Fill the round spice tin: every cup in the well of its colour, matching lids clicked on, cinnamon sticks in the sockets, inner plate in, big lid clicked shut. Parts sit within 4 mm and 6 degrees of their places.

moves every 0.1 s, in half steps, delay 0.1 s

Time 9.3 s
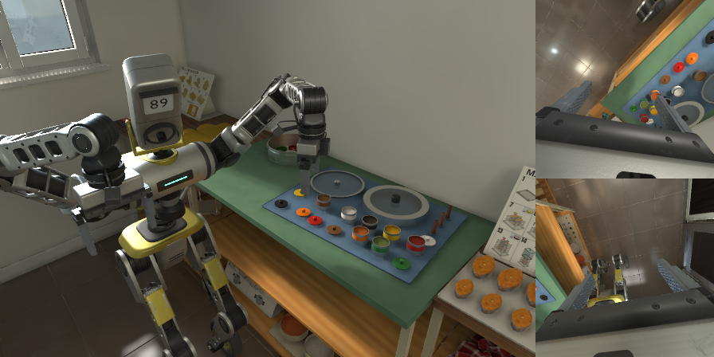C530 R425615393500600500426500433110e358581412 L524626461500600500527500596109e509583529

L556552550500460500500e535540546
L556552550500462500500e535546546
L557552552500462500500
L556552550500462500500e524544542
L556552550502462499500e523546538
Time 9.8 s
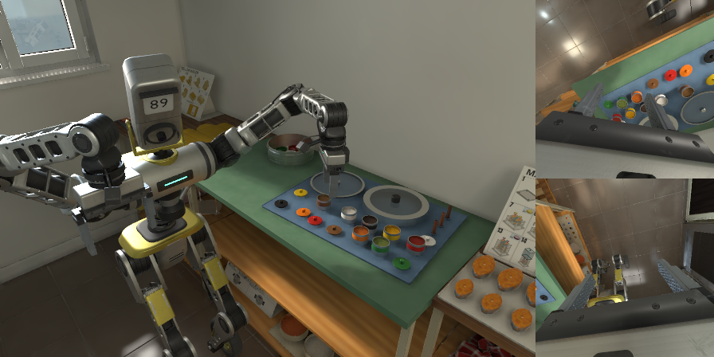C530 R425615393500600500426500433110e358581412 L539640475500600499490501599072e518594542

L556552550502462499500e518544538
L556552550500462500500e516546537
L554552551500462500500e512544534
L556552550500460500500e511544530
L556552550500460500500e510544528
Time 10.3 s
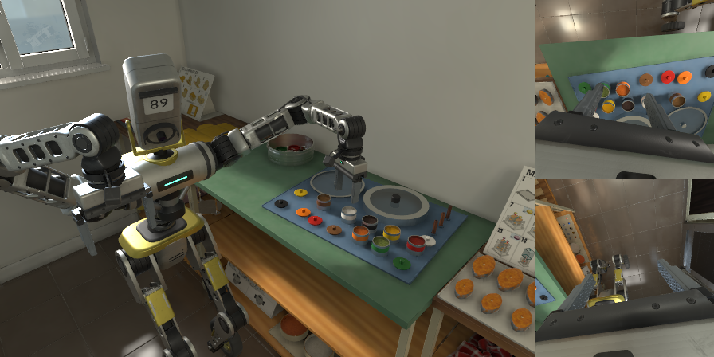C530 R425615393500600500426500433110e358581412 L553653487500600500459500591072e523606552

L557552552500462500500e506540526
L557552552500462500500e507542521
L556552550502462499500
L556554550501462497500
L555558548499462498500
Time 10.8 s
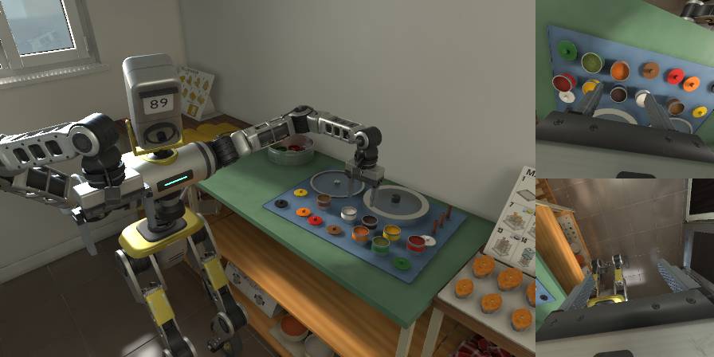C530 R425615393500600500426500433110e358581412 L570669502499600500426500567072e525618558

L552568546500464500500
L546574543500468500500
L531566528499478498500
L514552513499490498500
L504532505
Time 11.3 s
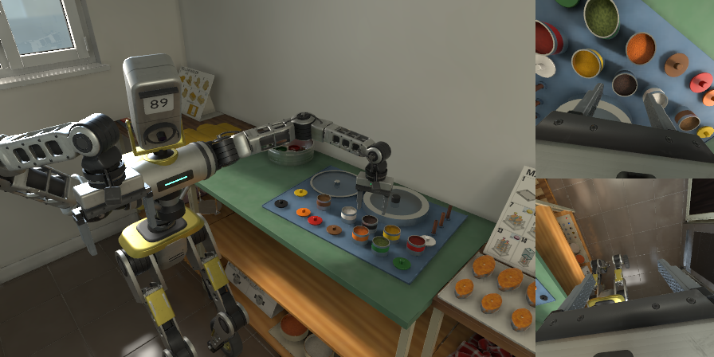C530 R425615393500600500426500433110e358581412 L581686513500600500410500544072e526624559

L503516501
L500504500500500500500
L499500498
hold
hold
L498512501
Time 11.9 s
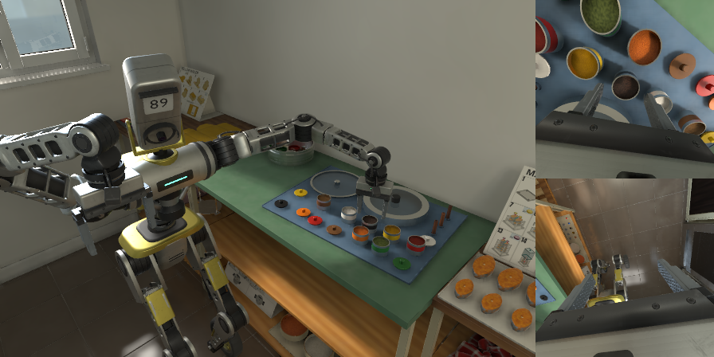C530 R425615393500600500426500433110e358581412 L581690513500600500410500544072e527625559

L496524502
L496534502
L498536501
L500530500
L500518500
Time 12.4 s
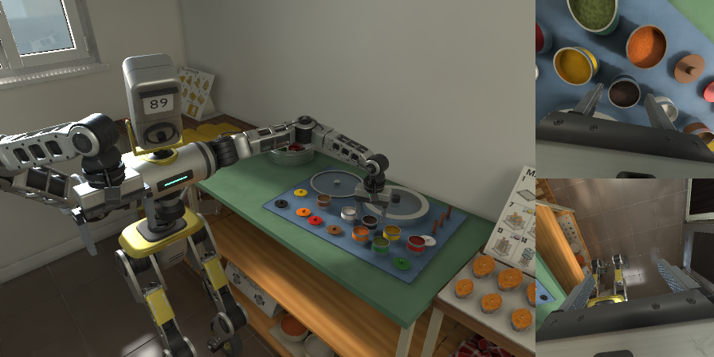C530 R425615393500600500426500433110e358581412 L581696513500600500410500544072e527627559

L500508500
hold
hold
L499498498500500500472
hold
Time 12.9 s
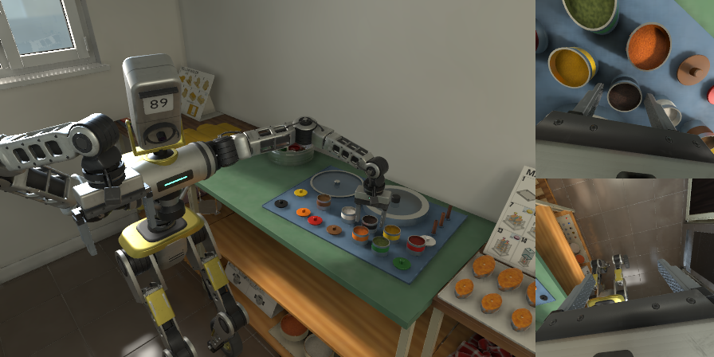C530 R425615393500600500426500433110e358581412 L581699513500600500410500544067e527628559

L500500500
hold
L500498500
L500482500
L500462504500498500500
L497438523500492500500
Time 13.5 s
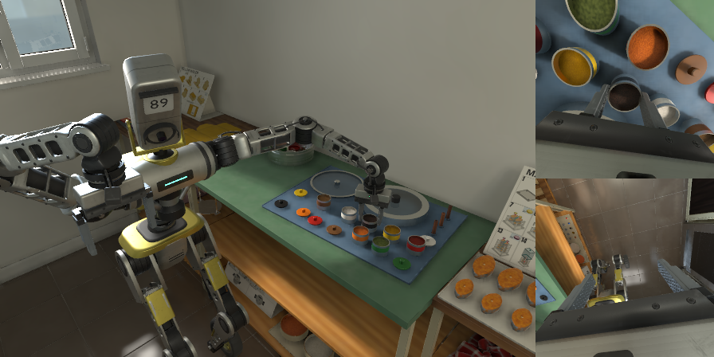C530 R425615393500600500426500433110e358581412 L581697513500600500410500544053e527628559

L496422547500486500500
L492428573500480500500
L486444591503474501500
L483464603503468501500
L482478607500466500500
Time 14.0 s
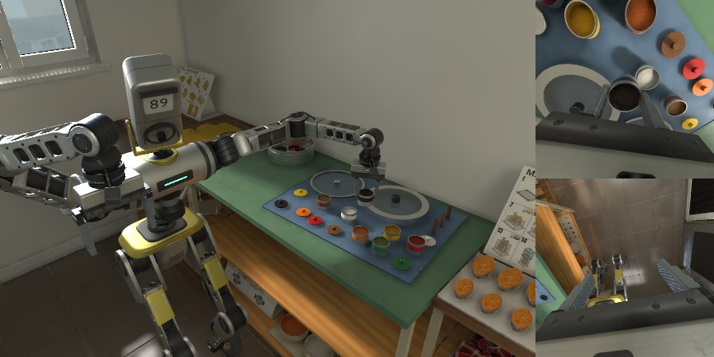C530 R425615393500600500426500433110e358581412 L579679530500600500404500527053e521628571

L479488611500466500500
L475494610501466502500
L472498609501466502500
L470498610501466502500
L468498609502466499500
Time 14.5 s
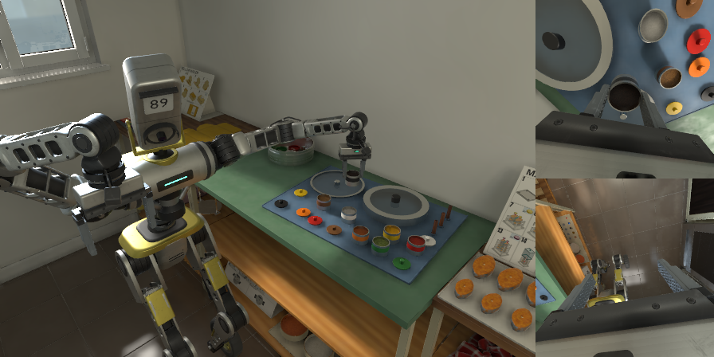C530 R425615393500600500426500433110e358581412 L572676560500600499400500495053e510640587

L463498607503466501500e454530535
L460498606501466502500e448512537
L458498607501464502500e443496539
L455496606502464499500e441484540
L452496603502466499500e438480537
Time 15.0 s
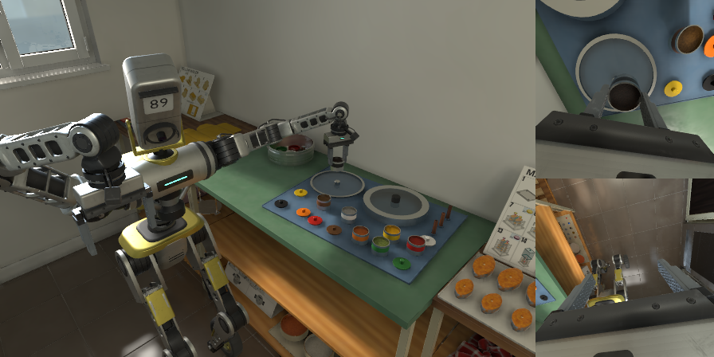C530 R425615393500600500426500433110e358581412 L562676589500600499407500463053e496646597

L449496600500466500500e440470534
L448496598500464500500e437458531
L445496597502464499500e437456526
Re500500500 L442496594502466499500e439452519
L437496594500466500500e441450514
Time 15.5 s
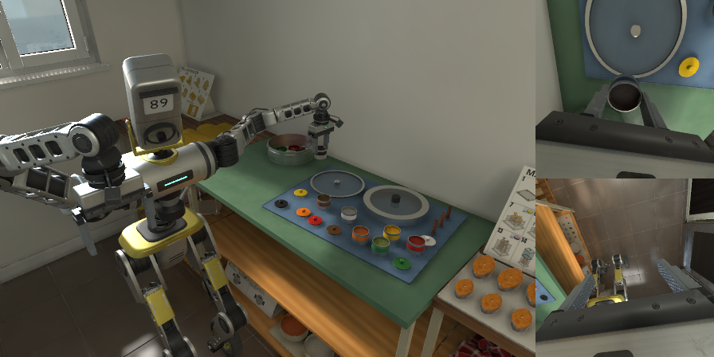C530 R425615393500600500426500433110e358581412 L547675616500600500424500435053e479637606

L435496593500466500500
L434496591500466500500
L431498590501466502500
L428498587501466502500
L426496583500466500500
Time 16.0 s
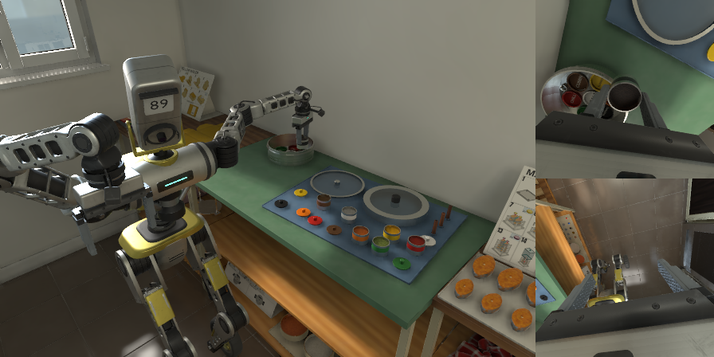C530 R425615393500600500426500433110e358582412 L529674641500600500449500414053e466630609

L424496582502466499500
L424498582503468501500e483502501
L424502578501468502500
L428506567500470500500
L445514549500478500500
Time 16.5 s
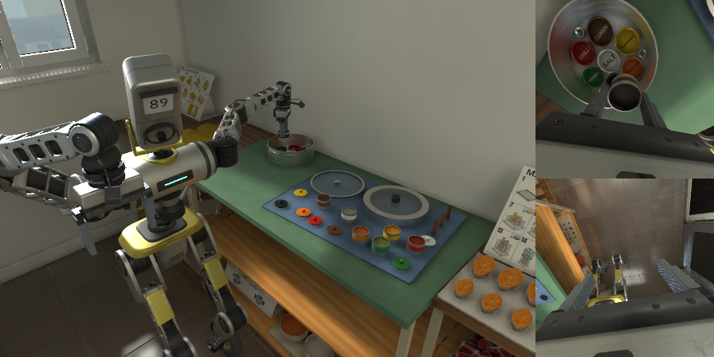C530 R425615393500600500426500433110e358581412 L509674662500600500478500403053e461629609

L466520532500488500500
L487518514501494502500
L497510503
L500504500
hold
